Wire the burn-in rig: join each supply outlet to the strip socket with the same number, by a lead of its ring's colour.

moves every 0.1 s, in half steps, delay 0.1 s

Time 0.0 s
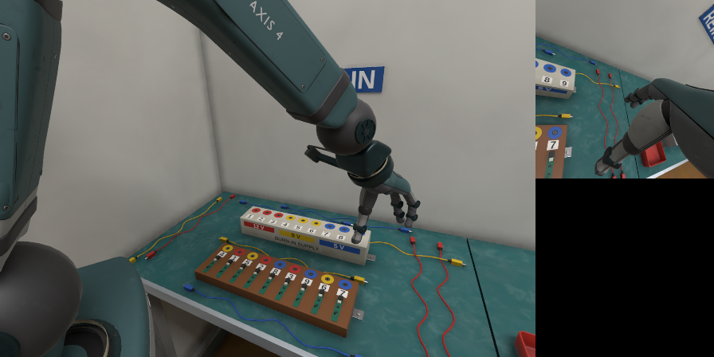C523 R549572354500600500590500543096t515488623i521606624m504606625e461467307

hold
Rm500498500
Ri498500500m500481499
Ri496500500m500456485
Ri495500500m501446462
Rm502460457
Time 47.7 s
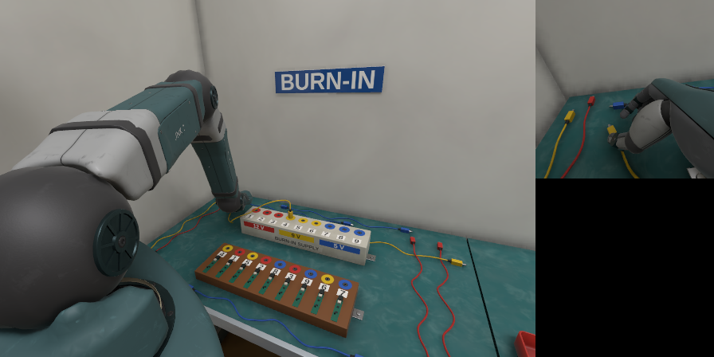C523 R461622472451567555575500566019t515523624i515570626m506544574e464514376

R492524503
R498514501
hold
Rt499505500i499495500
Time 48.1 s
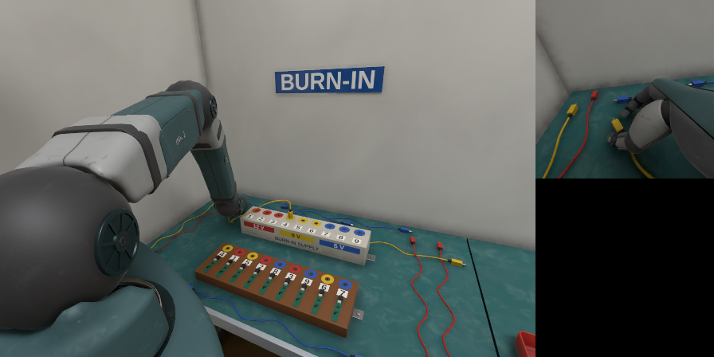C523 R460624473450567555574500567019t516523624i516570626m506544574e463517377

hold
Rt499505500i500494500
Rt500504500i501492499
R498506497t500504500i501492499
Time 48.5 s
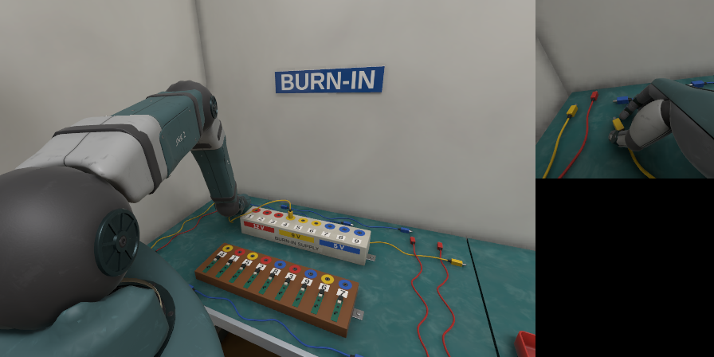C523 R460624473450567556574500567012t516528624i515566626m506544574e464517377

Rt499505500i500493500
Ri500495500
Rt499505500i500493500
Rt499504498i500495498
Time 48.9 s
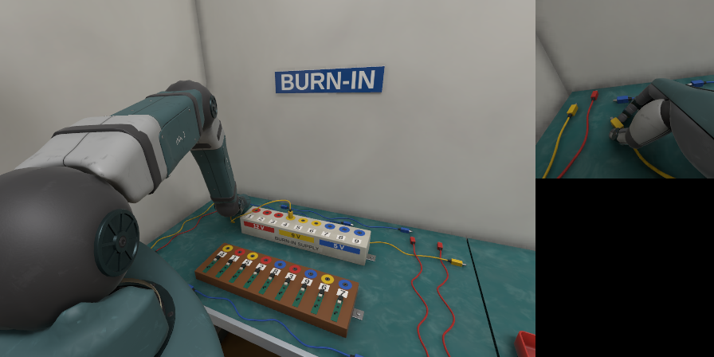C523 R460624473450567556574500567007t516530625i516560627m506544574e463516377

Rt500509497i502491496m500500498
Rt500512496i502487495m500500497
Rm500500497
R500500500498498497500m500500497
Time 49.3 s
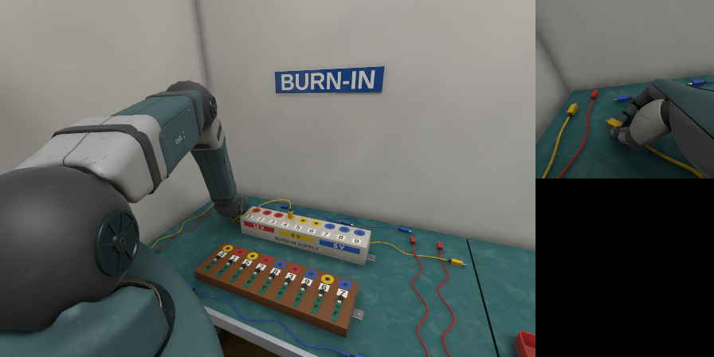C523 R460624472450567555574500567002t516534624i516557625m506544572e463517377

R501494502494494492500t500511497i502489496m500500497
R500486503489490486500m500500497
R500480503484486479500t501510497i502491497m500500497
R498476504482482476500t501505498i501494498m500500497
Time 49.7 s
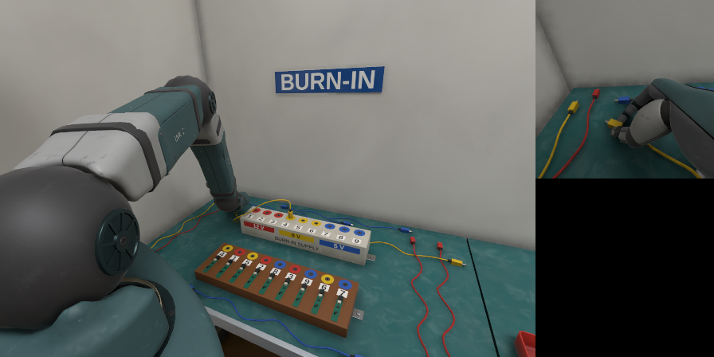C523 R460623473454575547570498572001t515534624i516557625m506544568e463513376

R498474504480480478500t501504499i500496499m500500497
R496474505481480479500m500500497
R498476504481480479500m500500499
R498478504484482482500
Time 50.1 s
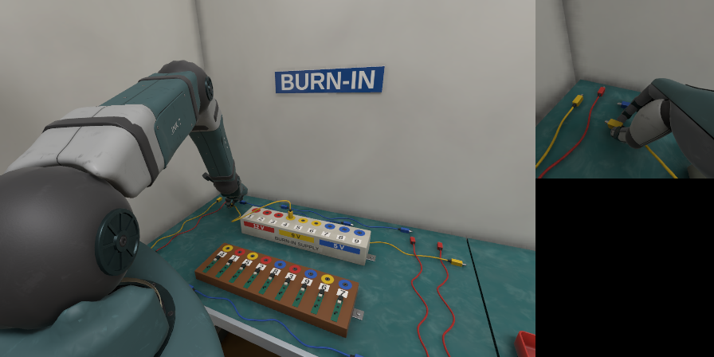C523 R460618473461587529558499581002t515534624i516557625m506544565e463507375

R498484504487486487500
R498492501494492492500
R500496500498496497500
hold
